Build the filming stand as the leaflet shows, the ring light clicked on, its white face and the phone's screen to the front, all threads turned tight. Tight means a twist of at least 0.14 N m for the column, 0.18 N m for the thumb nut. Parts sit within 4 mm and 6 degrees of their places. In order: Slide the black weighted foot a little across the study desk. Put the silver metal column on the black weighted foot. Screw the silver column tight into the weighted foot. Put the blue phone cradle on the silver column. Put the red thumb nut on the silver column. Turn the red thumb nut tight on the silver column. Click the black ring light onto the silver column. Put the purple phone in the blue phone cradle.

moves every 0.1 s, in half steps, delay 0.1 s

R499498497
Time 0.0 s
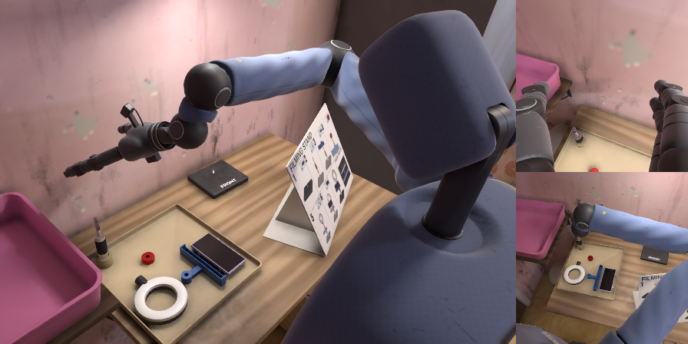C536 R420636446419548534539501592152t500408677i515590678m485590678e556594503

B497496505
B488488517
R503496495 B477476533
B468466545
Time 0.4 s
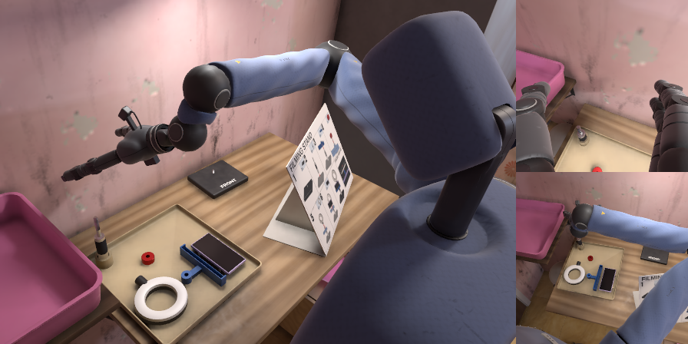C536 R420637439418548530534501594152t500408677i515590678m485590678e554594502

B464460552
B464462551
B469467545
B478477532
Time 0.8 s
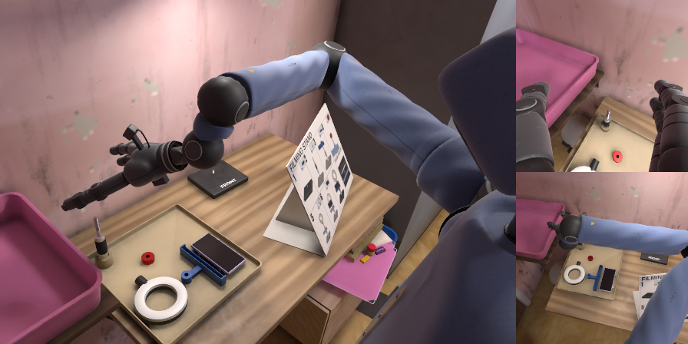C536 R428636416414548518521501598152t500408677i515590678m485590678e549594498

B489489515
hold
hold
hold
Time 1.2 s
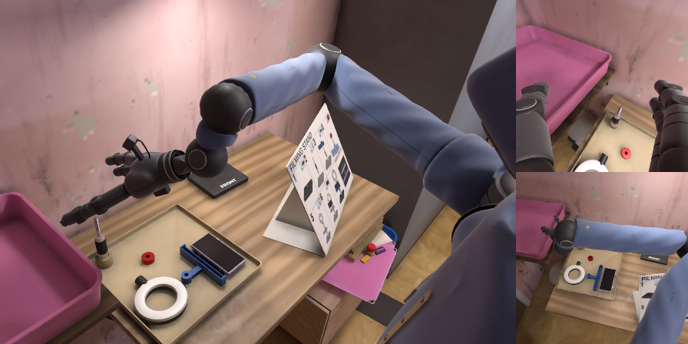C536 R427637412414548515518501598152t500408677i515590678m485590678e548594497

hold
hold
R501498496t500496498i500504498m500504498
Rt500487492i500513493m500513493
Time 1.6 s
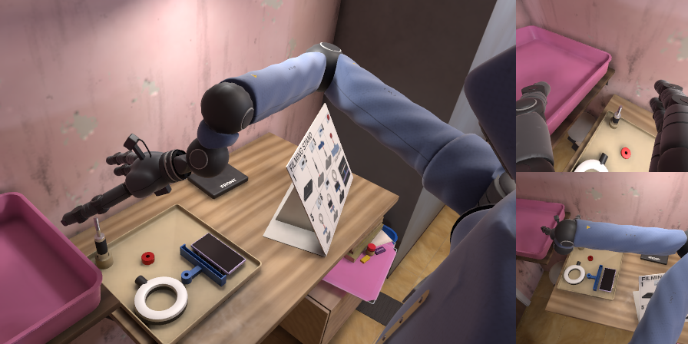C536 R428636412414548515518501598152t500408676i515591678m485591678e548594497

Rt500478485i500522487m500522487
Rt500476482i500524484m500524484
Rt500483486i500518487m500518487
Rt500492492
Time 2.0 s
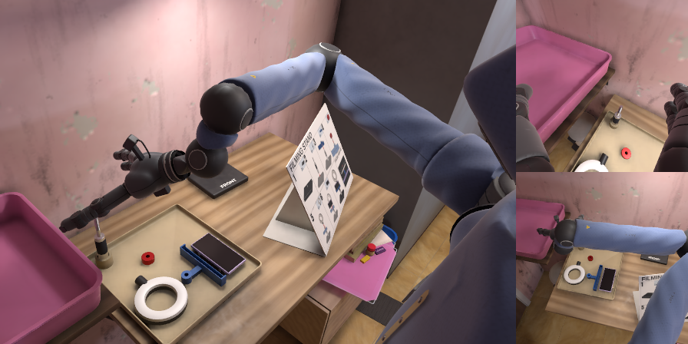C536 R428637412414548515518501598152t500386661i515612665m485612665e548594497

Rt500498497
hold
R501498499t500503503i500496502m500496502
R510504519497502491500t500512511i500487509m500487509e523470509
R521512541495506483500i500487509m500487509e541450516
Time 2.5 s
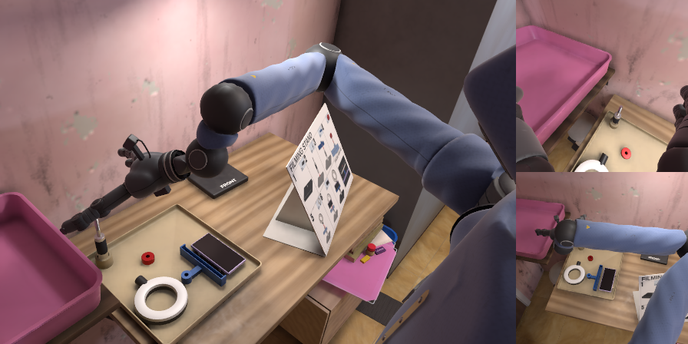C536 R428637412414548515518501598152t500382658i515616661m485616661e550592497

R534518570492510474500t500511510i500489508m500489508e558456525
R544530588489512466500t500509505i500493503m500493503
R548534601489514463500t500503502i500497502m500497502
R548536601491514465500e556492523
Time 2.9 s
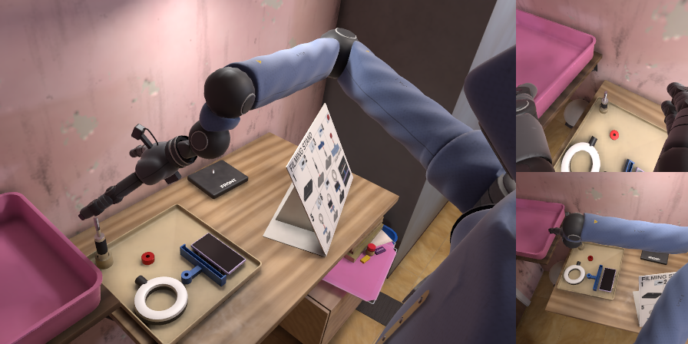C536 R436643428426565517526503597152t500396669i515603670m485603670e561586502

R545536598493516467500t500499500e558454516
R545536595495516469500e559410504
R547534597496516473500e562390495
R548536598496516479500e559424498
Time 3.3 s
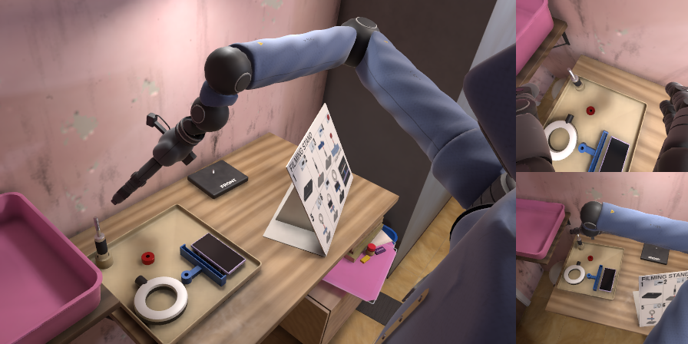C536 R446652450444581521536501593152t500396669i515603671m485603671e574570504

R549540603499518484500e556478512
R551548601499516490500e556522523
R548550598499516493500
R548550598499516496500
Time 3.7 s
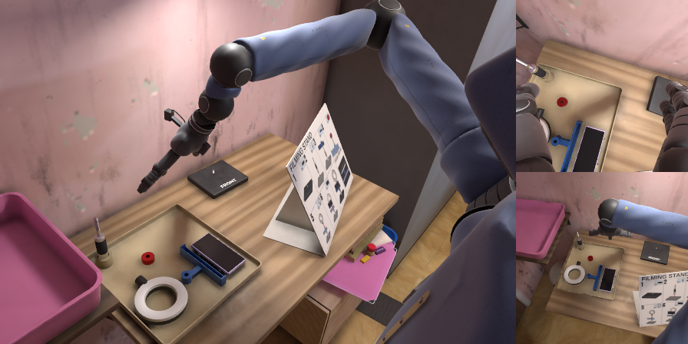C536 R457661472455586525547499588152t500396669i515603671m485603671e586570508

R547550594499514496500
R548552593497514494500
R548554595497514494500e558538519
R547554594496514493500e552536516
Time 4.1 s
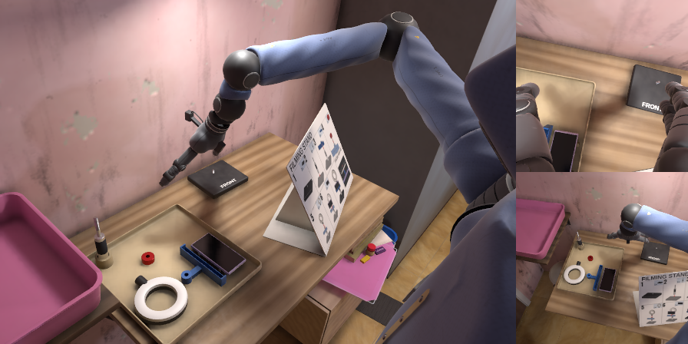C536 R466671490460588527555499583152t500396669i515603671m485603671e595577511

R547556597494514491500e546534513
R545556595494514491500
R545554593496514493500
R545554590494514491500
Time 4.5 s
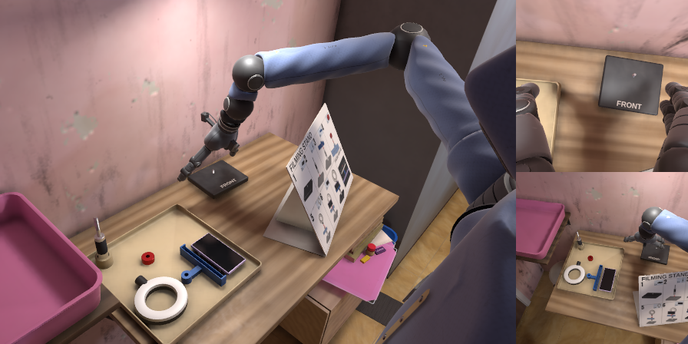C536 R477685513469591527564499577152t500396669i515603671m485603671e607585515

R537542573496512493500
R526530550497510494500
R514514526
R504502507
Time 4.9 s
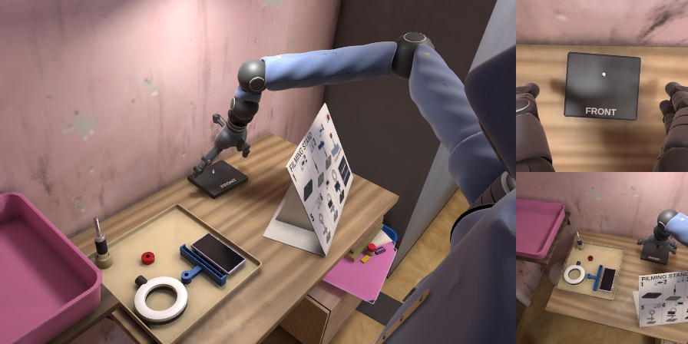C536 R484694527475594525570499572152t500396669i515603671m485603671e610589516

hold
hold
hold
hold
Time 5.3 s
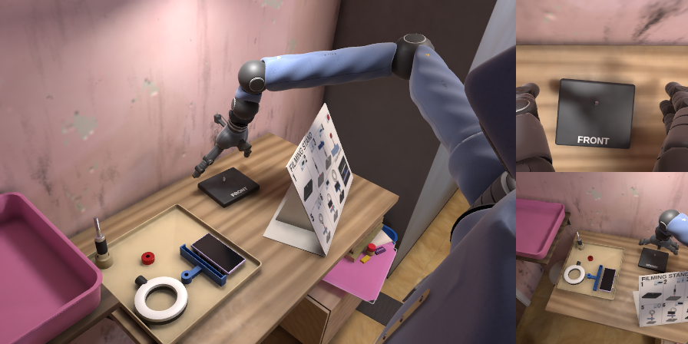C536 R484695528475593526570499572152t500396669i515603671m485603671e610589516

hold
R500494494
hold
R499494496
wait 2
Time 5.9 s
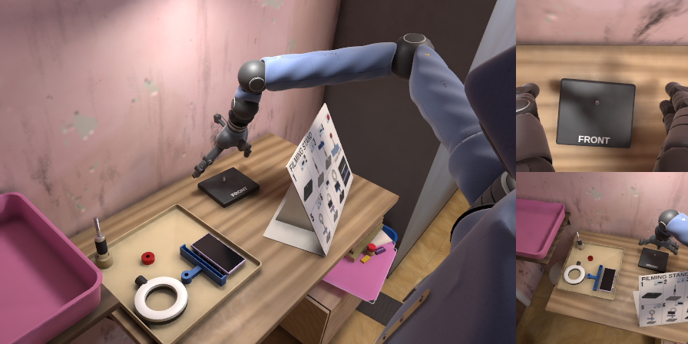C536 R484694527475593526570499572152t500396669i515603671m485603671e610589515

R517502475494502497500e503498500
R533506454490504493500
R539510448489504491500
R533512457489502491500
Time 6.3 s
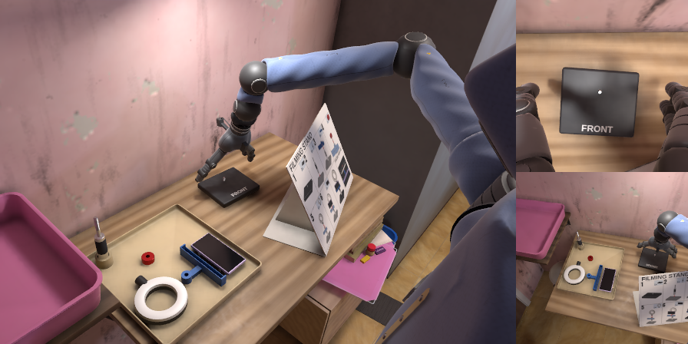C536 R489696520479595521571500570152t500396669i515603671m485603671e611589516

R519508473
hold
R501498496499500499500
hold
